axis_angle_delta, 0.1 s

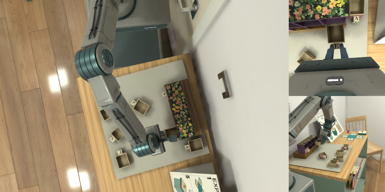R 640 136 874, -6 33 -94, 98 18 0, 19. Camera 559 80 2214, -7 0 -100, 9 100 -1

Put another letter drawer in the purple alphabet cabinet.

position: -0.1 0.3 0.0; gripper: 1.8
